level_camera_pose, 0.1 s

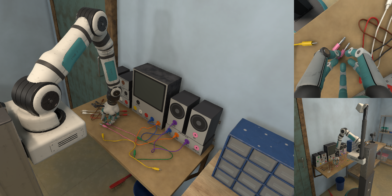R -193 810 950, -19 98 8, 65 6 76, 28, tips 0 -22 146, 21 -7 146, 13 18 147, -13 18 146, -21 -7 147. Base. Camera 853, 4 55 83, 100 -7 0
R452703488481598508565506576028t500500500i500500500m500500500r500500500l500500500 B500500500

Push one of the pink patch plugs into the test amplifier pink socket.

R451705487481598508564506576028i500501500r499500500l499499500
